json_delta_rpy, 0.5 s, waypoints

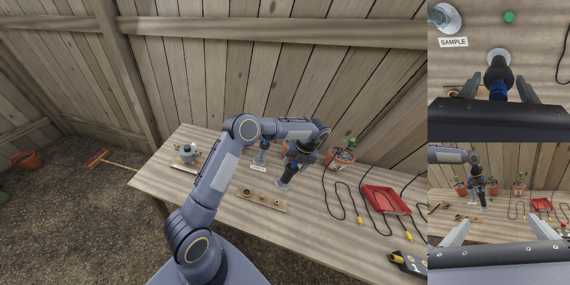R 299 -285 352, 75 56 -36, 60 -80 1, 110. L 592 96 148, 0 0 -100, 31 -95 0, 67. Base. Head 46 43. Camera 30 59 696, 51 53 -68, 72 -70 0

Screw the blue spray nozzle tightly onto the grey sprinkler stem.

{"right": {"position": {"x": 0.0, "y": -0.1, "z": 0.0}}, "left": {"position": {"x": 0.0, "y": 0.0, "z": 0.1}, "rotation": {"roll": 0.1, "pitch": 0.1, "yaw": -0.3}, "grip": 0.41}, "base": {"forward": 0.2, "left": 0.1, "turn_left": 0.0}}
